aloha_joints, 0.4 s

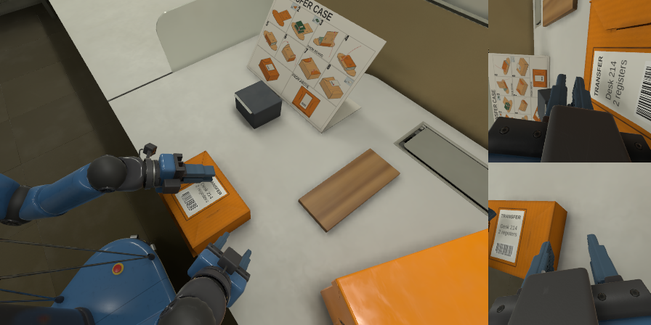R joints 15 2 131 33 -102 -13, 497 -201 856, 53 41 -74, 34 -90 -26, 49. L joints -31 -2 123 -14 -59 -76, 541 -11 860, 85 -28 -45, -43 12 -89, 12. Torso joints 527. Base. Camera 456 -336 1416, 27 46 -85, 83 -55 -3
[-0.545, -0.030, 2.146, -0.237, -1.030, -1.319, 0.13, 0.255, 0.042, 2.287, 0.579, -1.782, -0.235, 0.52, 0.527, 0.000, 0.000, 0.000]

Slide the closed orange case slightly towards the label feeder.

[-0.290, -0.157, 2.367, -0.013, -1.137, -1.326, 0.64, 0.256, 0.042, 2.286, 0.580, -1.782, -0.236, 0.52, 0.527, 0.000, 0.000, 0.000]
